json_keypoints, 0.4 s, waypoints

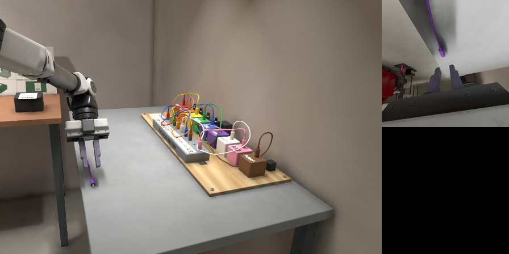R 609 -77 64, 25 -59 -77, 92 39 0, 22. Base. Camera 839 -816 443, 4 94 -33, 100 -2 6
{"arm": {"points": [578.4, -6.4, 155.7, 589.7, -85.4, 63.7, 627.9, -69.1, 63.8]}, "base": [0.0, 0.0, 0.000]}

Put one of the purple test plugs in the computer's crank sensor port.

{"arm": {"points": [579.9, -5.4, 105.6, 590.2, -84.4, 13.5, 628.6, -68.6, 13.6]}}
